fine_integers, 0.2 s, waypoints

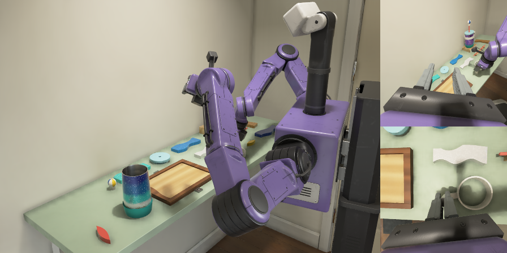R 388 -112 59, 37 -2 -93, -5 -100 0, 10. L 386 158 365, 65 -67 -36, -75 -49 -45, 46. Base. Camera -101 1101 659, 44 -82 -36, -89 -46 -3
38758,-11246,5878,30727,-748,5959,1020,38599,15755,36503,19520,-14865,16701,4603,0,0,0

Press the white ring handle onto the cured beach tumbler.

38741,-11258,5783,30737,-743,5926,0,36973,13856,39023,16820,-16801,17217,4603,4,-1,0
